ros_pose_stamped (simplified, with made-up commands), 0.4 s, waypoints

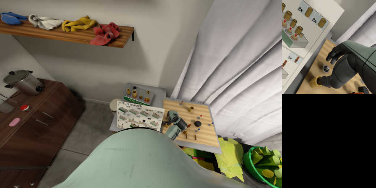R 436 -279 896, 1 0 -100, 96 -27 1, 54, tips 20 20 148, 31 93 150, 8 93 149, -13 48 80. Base. Camera 103 30 1767, 60 -6 -80, -7 -100 2
pose: {position: {x: 0.4359, y: -0.2789, z: 0.8963}, orientation: {x: 0.798, y: 0.603, z: 0.002, w: 0.002}}
gripper: {position: 0.0544}
thumb: {thumb_x: 0.0198, thumb_y: 0.0195, thumb_z: 0.1484}
index: {index_x: 0.0311, index_y: 0.0931, index_z: 0.1498}
middle: {middle_x: 0.0083, middle_y: 0.0931, middle_z: 0.1493}
ring: {ring_x: -0.0133, ring_y: 0.0482, ring_z: 0.0797}
base: {forward: 0.0000, left: 0.0000, turn_left: 0.000}

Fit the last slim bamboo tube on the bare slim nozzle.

pose: {position: {x: 0.4063, y: -0.2744, z: 0.8771}, orientation: {x: 0.798, y: 0.603, z: -0.001, w: 0.000}}
gripper: {position: 0.0546}
thumb: {thumb_x: 0.0200, thumb_y: 0.0188, thumb_z: 0.1485}
index: {index_x: 0.0303, index_y: 0.0936, index_z: 0.1497}
middle: {middle_x: 0.0082, middle_y: 0.0935, middle_z: 0.1493}
ring: {ring_x: -0.0133, ring_y: 0.0482, ring_z: 0.0798}
